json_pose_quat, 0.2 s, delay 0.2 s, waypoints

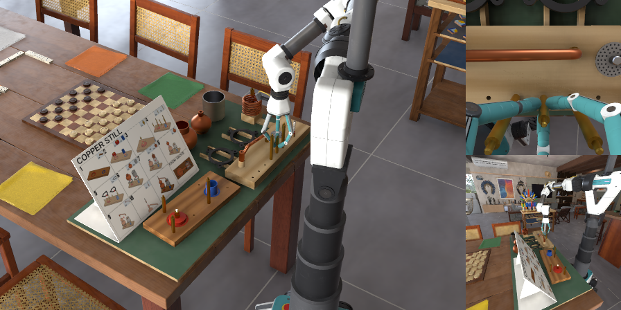R 234 -397 86, -1 0 -100, -74 -67 0, 7, tips 0 -10 199, 9 5 199, -9 5 200. Base. Camera -121 1396 1496, 22 -75 -63, -96 -28 0
{"arm": {"position": [0.234, -0.397, 0.086], "rotation": [0.001, 0.915, -0.404, -0.003], "gripper": 0.007, "thumb": [0.000, -0.010, 0.199], "index": [0.009, 0.005, 0.199], "middle": [-0.009, 0.005, 0.200]}, "base": [0.000, 0.000, 0.000]}

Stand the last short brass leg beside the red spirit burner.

{"arm": {"position": [0.235, -0.397, 0.162], "rotation": [0.002, 0.915, -0.404, 0.002], "gripper": 0.000, "thumb": [0.000, -0.003, 0.197], "index": [-0.001, -0.001, 0.196], "middle": [0.000, 0.000, 0.196]}}
